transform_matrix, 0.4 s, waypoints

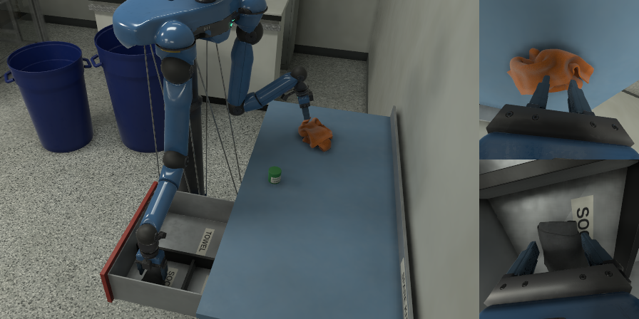R 229 -570 42, 0 0 -100, 91 41 0, 84. L 294 411 310, 19 17 -97, -63 78 1, 37. Base. Camera 1107 -1212 1458, -46 63 -63, 79 61 2
right matrix: -0.412 0.911 0.001 0.229 0.911 0.412 0.001 -0.570 0.001 0.001 -1.000 0.042; gripper: 0.084
left matrix: -0.751 -0.631 0.193 0.294 -0.607 0.775 0.174 0.411 -0.259 0.013 -0.966 0.310; gripper: 0.037
base: 0.000 0.000 0.000

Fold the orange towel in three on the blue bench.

right matrix: -0.412 0.911 0.000 0.237 0.911 0.412 0.002 -0.566 0.002 0.001 -1.000 0.144
left matrix: -0.751 -0.631 0.192 0.294 -0.607 0.776 0.173 0.411 -0.258 0.013 -0.966 0.309
